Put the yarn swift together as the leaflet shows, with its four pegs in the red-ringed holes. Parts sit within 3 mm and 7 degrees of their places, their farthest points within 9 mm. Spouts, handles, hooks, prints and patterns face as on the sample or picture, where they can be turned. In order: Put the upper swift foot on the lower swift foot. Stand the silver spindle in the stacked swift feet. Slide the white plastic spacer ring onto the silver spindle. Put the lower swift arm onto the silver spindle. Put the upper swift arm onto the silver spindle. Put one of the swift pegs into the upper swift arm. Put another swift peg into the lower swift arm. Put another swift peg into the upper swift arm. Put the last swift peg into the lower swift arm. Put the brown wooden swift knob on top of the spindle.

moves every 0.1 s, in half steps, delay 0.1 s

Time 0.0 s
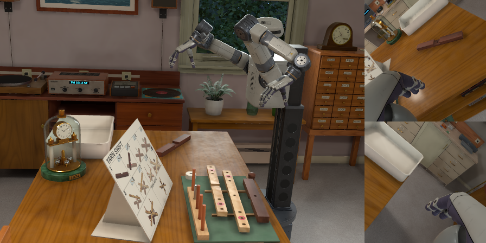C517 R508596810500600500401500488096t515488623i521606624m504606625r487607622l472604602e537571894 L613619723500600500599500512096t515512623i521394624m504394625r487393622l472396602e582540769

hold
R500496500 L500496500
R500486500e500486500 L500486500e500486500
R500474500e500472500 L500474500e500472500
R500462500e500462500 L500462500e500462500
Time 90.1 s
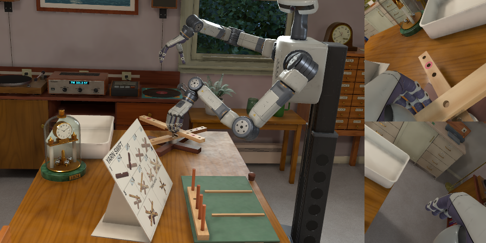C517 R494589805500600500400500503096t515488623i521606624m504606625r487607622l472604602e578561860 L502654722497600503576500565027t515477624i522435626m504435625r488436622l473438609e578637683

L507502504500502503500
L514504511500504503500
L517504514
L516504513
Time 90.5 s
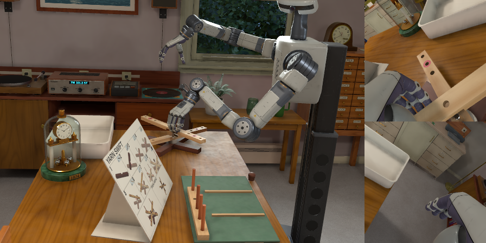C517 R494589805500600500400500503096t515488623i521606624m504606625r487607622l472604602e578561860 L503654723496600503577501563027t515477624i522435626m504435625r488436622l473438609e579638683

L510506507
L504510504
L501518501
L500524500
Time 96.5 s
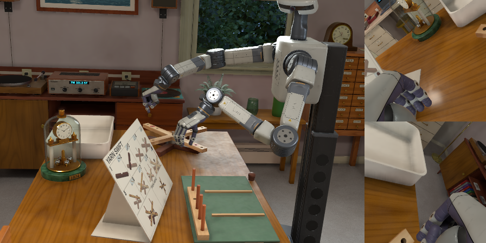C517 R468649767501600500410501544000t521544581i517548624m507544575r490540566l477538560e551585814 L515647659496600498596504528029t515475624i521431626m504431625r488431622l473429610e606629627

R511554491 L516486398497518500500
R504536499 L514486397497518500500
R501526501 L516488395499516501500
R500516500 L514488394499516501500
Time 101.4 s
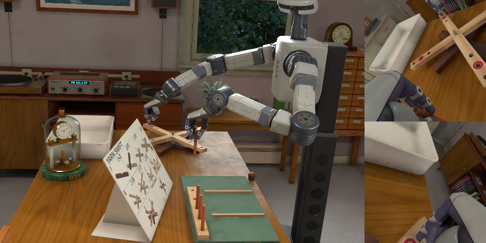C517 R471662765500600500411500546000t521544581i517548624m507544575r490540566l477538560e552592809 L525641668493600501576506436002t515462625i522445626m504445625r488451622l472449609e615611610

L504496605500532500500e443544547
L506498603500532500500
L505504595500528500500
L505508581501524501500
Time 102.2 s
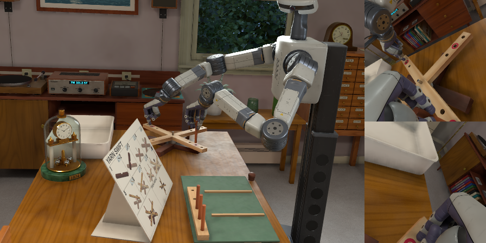C517 R471662765500600500411500546000t521544581i517548624m507544575r490540566l477538560e552592809 L527643703494600504548506412002t515462625i522445626m504445625r488451622l472449609e596623627

hold
hold
L500504500
L500506500
R500502500 L500508500i499508497m501505498
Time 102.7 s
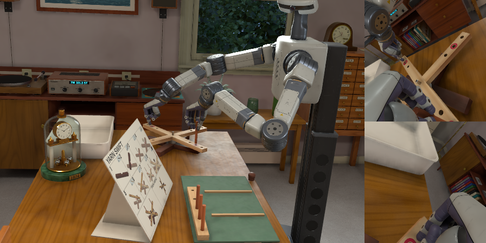C517 R471662765500600500411500546000t521544581i517548624m507544575r490540566l477538560e552592809 L527644703494600504548506412002t515462625i522445626m504445625r488451622l472449609e597624627

L500508500
R500504500 L500510500
L500508500
Ri499503501 L500506500t501492498i499506498m500504498
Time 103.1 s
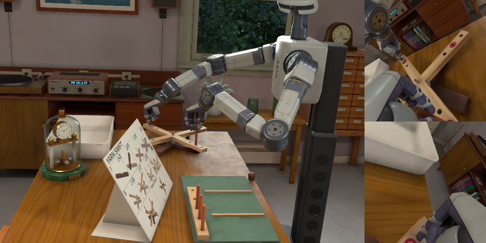C517 R471662765500600500411500546000t521544581i517548624m507544575r490540566l477538560e552593809 L527646703494600504548506412002t515462625i522445626m504445625r488451622l472449609e597624627

hold
hold
Lt501491497i499507497
Lt502489496i499508497
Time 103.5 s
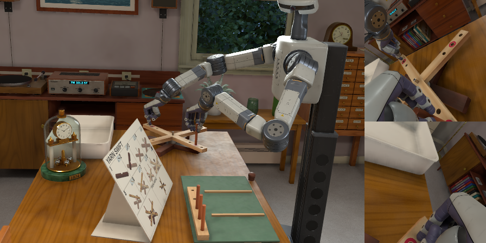C517 R471662765499600500411500546000t521544581i517548624m507544575r490540566l477538560e552593809 L527646703494600504548506412002t515463625i521446626m504445625r488451622l472449609e597624627

L499506499t502488496
R499504501 L499510499
Ri500502501 L500514497
R499506501 L500516497
R500508500i500501500 L499516499
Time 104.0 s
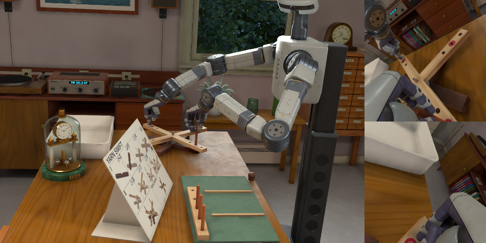C517 R471662765499600500411500546000t521544581i517548624m507544575r490540566l477538560e552593809 L527647703494600504548506412002t515462625i521446626m504445625r488451622l472449609e598625627

Ri500498499 L499518499
R500508500 L499516499
Ri499502500
Ri500502500
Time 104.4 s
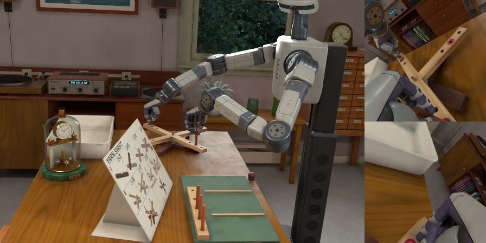C517 R471662765499600500411499546000t521544581i517547624m507544575r490540566l477538560e552593809 L527649703494600504548507412002t515462625i521446626m504445625r488451622l472449609e599625627

R499510499500500497500
Ri500498500
Ri500497499
R501508499i500496499 L499508499
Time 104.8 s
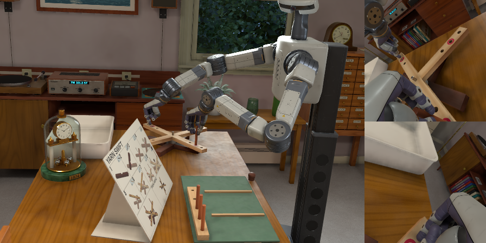C517 R470662765500600500411500546000t521544581i518547623m507544575r490540566l477538560e552593809 L527649703493600504548507412002t515462625i521446626m504445625r488451622l472449609e599625627

R500502497 L499502499
R500500497 L499498499t501494498i499505498m500502499
Ri501496498 L499498499t500499500i500501500m500501500
Lt500502500i500498500m500498500r500498500l500498500
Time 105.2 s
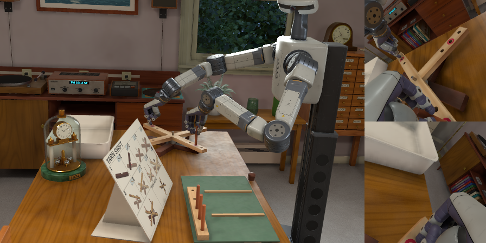C517 R471662765500600500411500546000t521544581i518543623m507544575r490540566l477538560e552592809 L527649702494600504548506412002t515462625i521446626m504445625r488451622l472449609e599625627

R500498500 Lt500504500i500496500m500496500r500495500l500496500
Ri499504502 Lt500507500i500491500m500492500r501492499l499488500
Ri499506503 Lt500506500i500491500m500492500r500487500l500490500
Ri499506503 Lt500503500i500495500m500495500r500491500l500492500
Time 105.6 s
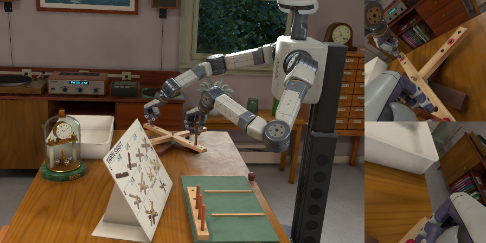C517 R471662765500600500411500546000t521544581i519541621m507544575r490540566l477538560e552592809 L527649702494600504548506412011t515467625i521441626m504441625r488446622l472445609e599625627

Ri499504502 Lm500499500r499494500l501495500
hold
Li500501499r500499500
Li500501500
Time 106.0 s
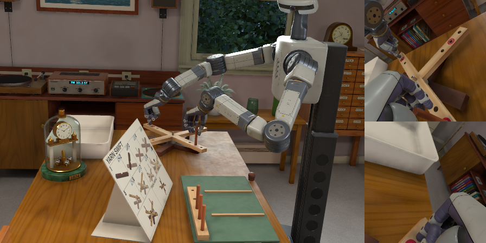C517 R471662765500600500411500546000t521544581i517547624m507544575r490540566l477538560e552592809 L527649702494600504548506412018t515470625i521436626m504436625r487437621l472435609e599625627

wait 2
R504492507 L500488500t500506500i500494500m500494500r500494500l500494500
R510484518 L500470500
R523486545 L501444496500498500500
R539494569 L501430484500494500500
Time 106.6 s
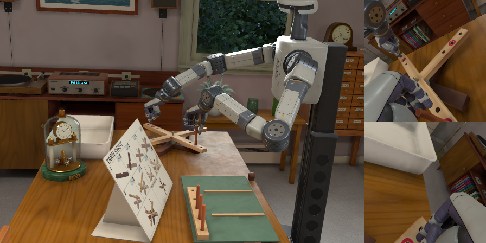C517 R471660766500600500411500546000t521544581i517547624m507544575r490540566l477538560e552591812 L527646702494600504548506412026t515474625i521433626m504432625r488432622l472430609e598624627

R560500573 L499442452500486500500
R583502564 L499464415500480500500
R600502541 L500486394500476500500
R606500523 L500498388500474500500e566464450
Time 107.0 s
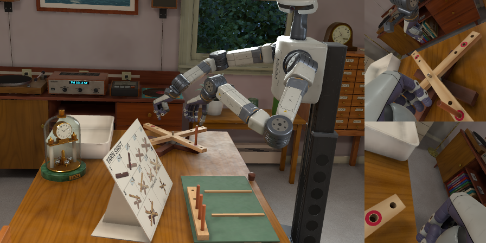C517 R484660781500600500411500546000t521544581i517547624m507544575r490540566l477538560e558590831 L527634692494600503556506417030t515476625i521431626m504431625r488430622l472429609e600617620

R609500506 L499504390499476499500
R610502496 L497506391499476499500
R607502485 L497506394500476500500
R607502470 L499508393500474500500
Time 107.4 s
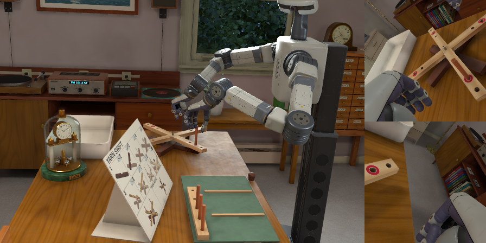C517 R507659783499600500411500546000t521544581i517547624m507544575r490540566l477538560e566590844 L527634668493600502570506429030t515476625i521431626m504431625r488430622l472429609e614609610

R604500456 L499508390500474500500e552470481
R596502448501500499500 L499508393500476500500e545486491
R580504444 L499510393499476499500e538496495
R564506445e473510454 L499508390497474500500
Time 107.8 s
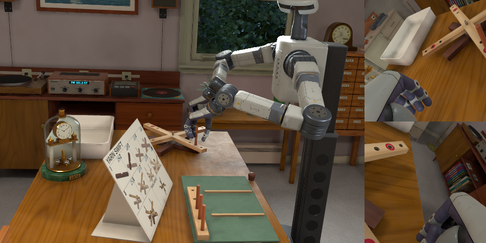C517 R529659775499600500411500546000t521544581i517547624m507544575r490540566l477538560e567593844 L527636645493600502582507443030t515476625i521431626m504431625r488430622l472429609e625602605

R539510463e474494461 L497508391497474500500
R518514481e484494476 L499508393500476500500
R506512494e493498490 L499508393500476500500
L499506393497476500500
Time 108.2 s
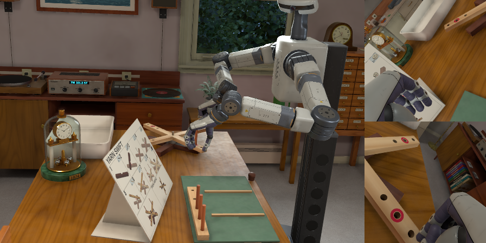C517 R539662767500600500411500546000t521544581i517547624m507544575r490540566l477538560e562594836 L526638619493600500592507461030t515476625i521431626m504431625r488430622l472429609e632603605

R500500500 L497506391497474500500
L499508390500474500500
L497510391500474500500
L497510394497476500500
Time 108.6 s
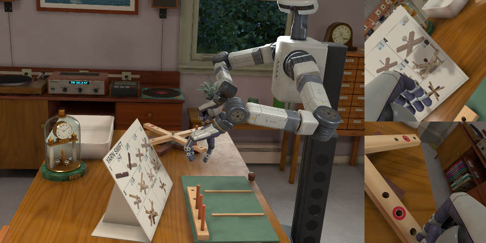C517 R539662767500600500411500546000t521544581i517547624m507544575r490540566l477538560e562594836 L526639598493600499597506477030t515476625i521431626m504431625r488430622l472429609e632603605

L499514401497478500500
L499518412499480499500
L499522443500486500500
L500520472499492501500
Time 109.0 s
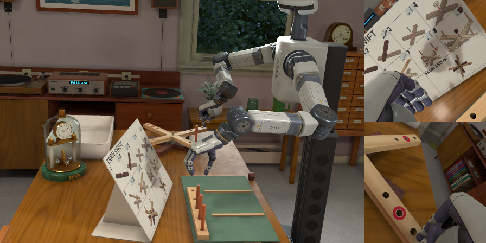C517 R539662767500600500411500546000t521544581i517547624m507544575r490540566l477538560e562594836 L526642577494600497600506494030t515476625i521431626m504431625r488430622l472429609e628602605

L500514492
hold
hold
hold
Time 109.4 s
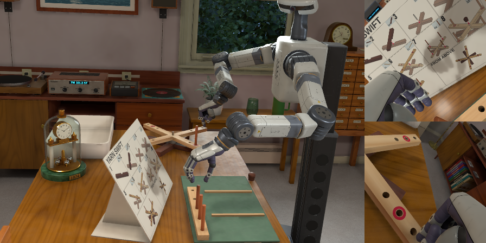C517 R539662767500600500411500546000t521544581i517547624m507544575r490540566l477538560e562594836 L526645573494600497600506497030t515476625i521431626m504431625r488430622l472429609e627603605

L499512501t500495500i500505500m500505500r500505500l500505500
L499528501e499504501
L500544500t500498500i500502500m500502500
L499552499t500494498i500503499m500501499
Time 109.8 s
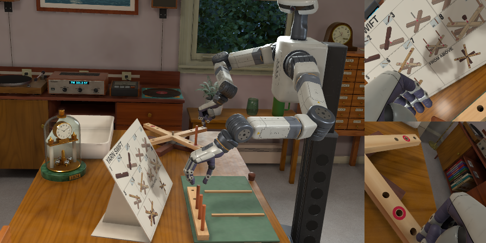C517 R539662767500600500411500546000t521544581i517547624m507544575r490540566l477538560e562594836 L526648573494600497600506497023t515472625i521434626m504434625r488434622l472432609e627603605

L500548500t500499500i500501500m500501500
L499530501t500496500i500505500m500504500r500505500l500504500
L500516500
L500508500t500496500i500505500m500504500r500505500l500504500
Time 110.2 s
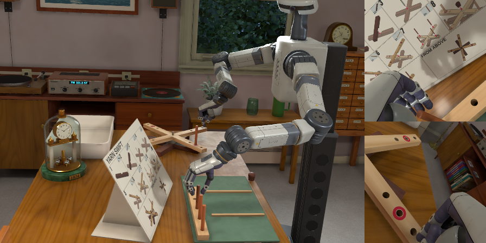C517 R539662767500600500411500546000t521544581i517547624m507544575r490540566l477538560e562594836 L525657573494600497600506497018t515469624i521437625m504436625r488436622l472435609e626607607

L500504500t500495500i500505500m500504500r500505500l500504500
Lt500495500i500505500m500504500r500505500l500504500
Lt500495500i500506500m500505500r500505500l500504500
Lt500495500i500506500m500505500r500505500l500504500
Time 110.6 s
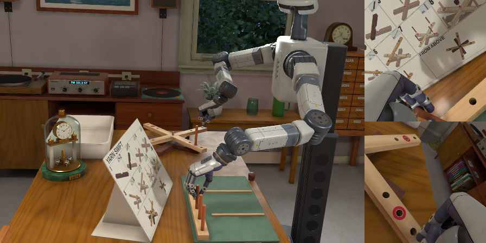C517 R539662767500600500411500546000t521544581i517547624m507544575r490540566l477538560e562594836 L525658573494600497600506497007t515464625i521443626m504441625r488443622l472440609e625608607

Lt500500499i500501500m500505500r500505500l500504500
Lt500495498i499503498m500500499l500505500
Lt501490497i499504498m500500499
Lt501487496i499505498
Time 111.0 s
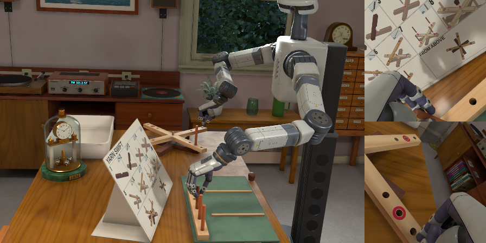C517 R539662767500600500411500546000t521544581i517547624m507544575r490540566l477538560e562594836 L525658573494600497600506497004t515464625i521446626m504444626r488449622l472445609e625608607

L500498500t501489497m501502499
L500488500t500491497i500507497m501504498r500501500l500501500
L500476500
L500462500
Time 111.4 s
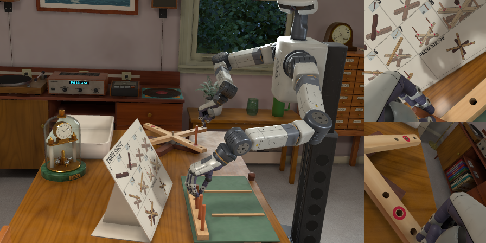C517 R539662767500600500411500546000t521544581i517547624m507544575r490540566l477538560e562594836 L525657573494600497600506497002t515461624i521445626m504442625r488450622l472447609e626607607

L499456507
L495454531
L489460562
L484470585
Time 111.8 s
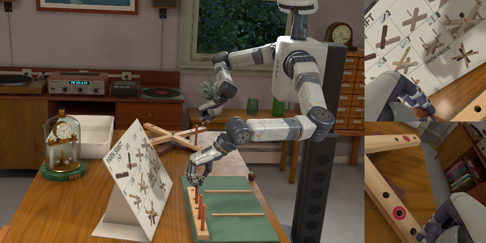C517 R539662767500600500411500546000t521544581i517547624m507544575r490540566l477538560e562594836 L525648576493600497600506497001t515461624i522447625m504443625r488450622l472448609e627604606

L481480599t501490496m500505498
L480490603
L479494605i499505499
L477496606t501490497
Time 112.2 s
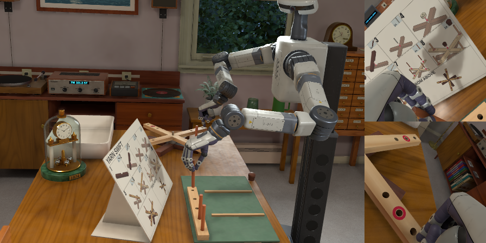C517 R539662767500600500411500546000t521544581i517547624m507544575r490540566l477538560e562594836 L521644596494600496600506497001t515460624i522447625m504443625r488450622l472448609e629603605

L479496605
L477496604
L474496604
L469496604
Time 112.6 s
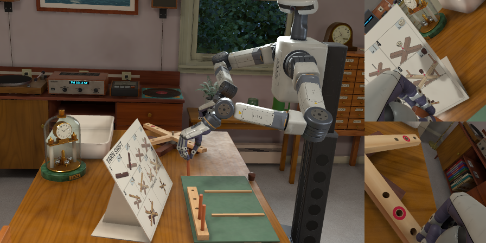C517 R539662767500600500411500546000t521544581i517547624m507544575r490540566l477538560e562594836 L517643618494600496600506497001t516460624i521446626m504443625r488450622l472448609e625605606

L465496602
L463496601
L460496601
L457496598
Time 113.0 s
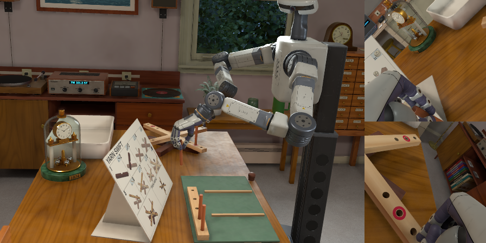C517 R539662767500600500411500546000t521544581i517547624m507544575r490540566l477538560e562594836 L509642640494600496600506497001t516460624i521446626m504443625r488450622l472448609e612613612

L453496597
L450496594
L447496594
L443496593
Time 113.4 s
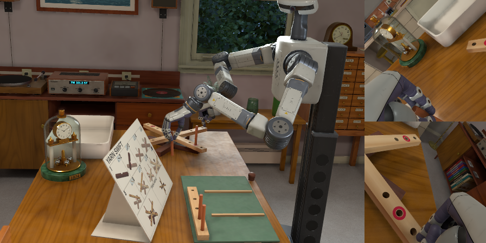C517 R539662767500600500411500546000t521544581i517547624m507544575r490540566l477538560e562594836 L500641661494600497600506497001t516460624i521446626m504443625r488450622l472448609e596621624

L442498588
L442498588t500491497i499506498
L442496588
L439498588
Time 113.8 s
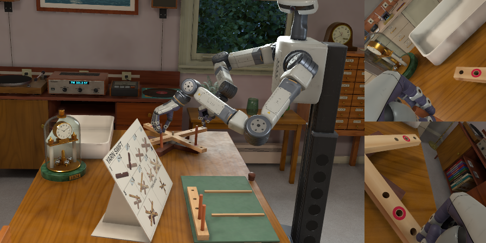C517 R539662767500600500411500546000t521544581i517547624m507544575r490540566l477538560e562594836 L487640680494600497600506497001t516460624i521446626m504443625r488450622l472448609e580624640

L440500587
L446506581
L454510570
L469516546
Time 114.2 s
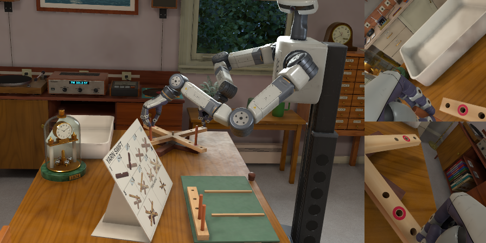C517 R539662767500600500411500546000t521544581i517547624m507544575r490540566l477538560e562594836 L475641699494600497600506497001t515461624i521447626m504443625r488450622l472448609e568621657

L486518523
L496512507
hold
L500500500
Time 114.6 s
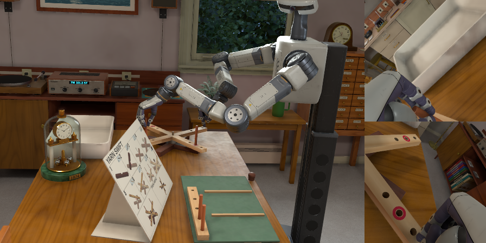C517 R539662767500600500411500546000t521544581i517547624m507544575r490540566l477538560e562594836 L470644706494600496600506497001t515461624i521447626m504443625r488450622l472448609e565621663

hold
hold
L500502503
L499506504
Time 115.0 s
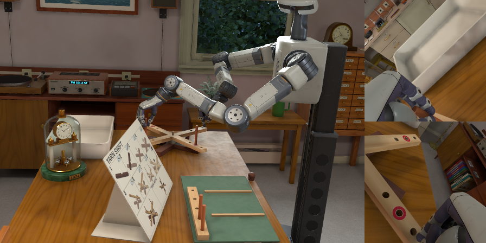C517 R539662767500600500411500546000t521544581i517547624m507544575r490540566l477538560e562594836 L470644706494600497600506497001t515461624i521447626m504443625r488450622l472448609e565621663

R500502500e497494497 L499508504
R500504500e493486496 L499508501
Re491484494 L500510500
L501510499
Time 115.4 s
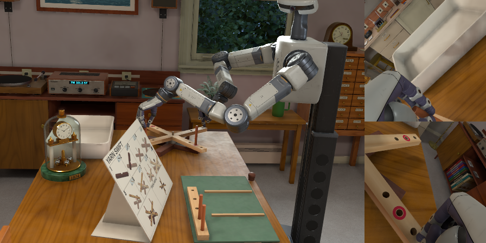C517 R539662767500600500411500546000t521544581i517547624m507544575r490540566l477538560e561593836 L470645707494600497600506497001t515461624i521447626m504443625r488450622l472448609e565621664

R500500500
Re497494497
hold
Ri500502501 Lt500491497m501506497
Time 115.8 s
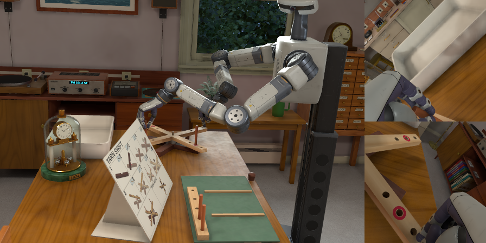C517 R539662767500600500411500546000t521544581i517547624m507544575r490540566l477538560e560591835 L470646706493600497600506497001t515460624i521447626m504443625r488450622l472448609e565622664

hold
R500502500i500503501 L501506501
L503510500
L506514500
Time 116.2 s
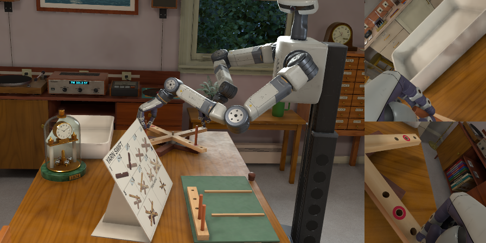C517 R539662767500600500411500546000t521544581i518548624m507544575r490540566l477538560e560591835 L470646706493600497600506497001t515461624i521447626m504443625r488450622l472448609e565622664

R500504500i499502500 L504514499
L504516499
R499506501i499500500 L501518499
Ri499501501 L500518500
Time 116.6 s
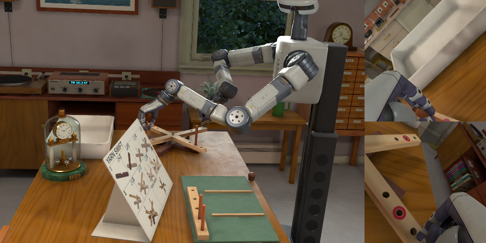C517 R539662767500600500411500546000t521544581i517548624m507544575r490540566l477538560e560591835 L471648706493600497600507497001t515461624i521447626m504443625r488450622l472448609e566623663

L500516500
hold
hold
R500504500i499503501 L500506500
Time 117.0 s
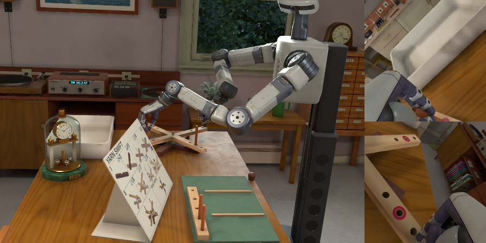C517 R539662767500600500411500546000t521544581i517547624m507544575r490540566l477538560e560591835 L471649706493600497600507497001t515461624i521447625m504443624r488450622l472448609e567623663

R500500500 L501500499t500493498i500503499m500504499
Lt500498499i500501499m500501499
L499500499t500501500i500499500m500499500r500499500l500499500
Lt500503500i500497500m500497500r500496500l500496500
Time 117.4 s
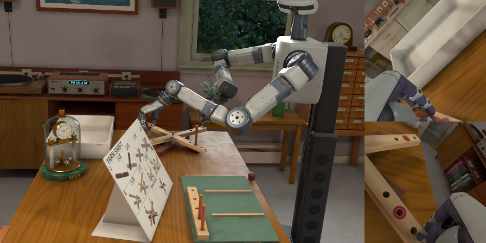C517 R539662767500600500411500546000t521544581i517548625m507544575r490540566l477538560e560591835 L472649706493600497600506497002t515462624i521447625m504443625r488450622l472448609e567623663

Lt500505500i500495500m500495500r500494500l499494500
Lt500508500i500489500m500492500r500490500l500489500
Lt500506500m500493500r500491500
Ri500499500 Lt500503500i500495500m500499501r500492500l501493500
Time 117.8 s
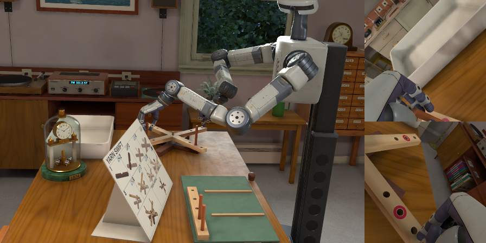C517 R539662767500600500411500546000t521544581i517549625m507544575r490540566l477538560e560591835 L472649706494600497600506497015t515468624i521439625m504436625r488442622l472440609e567623663

hold
Li500501500
Ri500499500
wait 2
R504498493 L500488500t500506500i500494500m500494500r500494500l500493500
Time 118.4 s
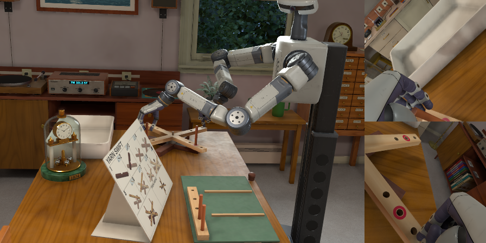C517 R539662767500600500411500546000t521544581i517548624m507544575r490540566l477538560e560591835 L472649706494600497600506497018t515470624i521437625m504437626r488436622l472435609e567623663

R510498484 L500470500
R515502473e484498468 L504444496
R518510470500502500500e478492459 L513430487500498500500
R512514479e485496469 L533440460500496500500
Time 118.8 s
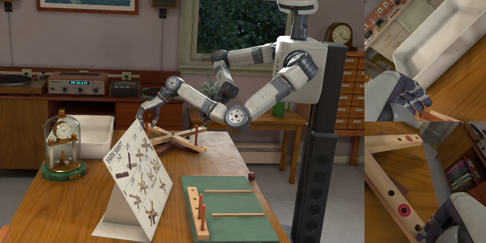C517 R541662764500600500411500546000t521544581i517547624m507544575r490540566l477538560e558591832 L472643706494600497600506497029t515475624i521431625m504431626r488431622l472429609e565621663

R504518493 L557464433500494500500
R496512504 L571486418499494499500
R492506511500498500500 L575496414500494497500e557514419
R483500520500496500500 L573502417501494499500e563510421
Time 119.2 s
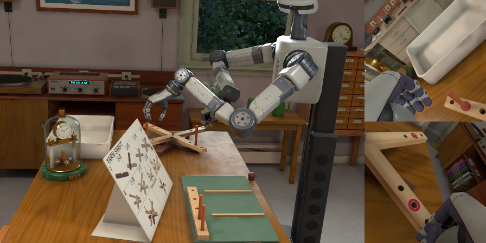C517 R542665762500600500412500547000t521544581i517547624m507544575r490540566l477538560e557591828 L482633694493600496600507501029t515475624i521431625m504431626r488430622l472428609e571622651

R474500530500496500500 L573506417500492500500e568508424
R461500540500494500500 L573506417499492499500
R451500547500494500500 L571506416500494497500
R436498555500492500500 L568506413501494499500
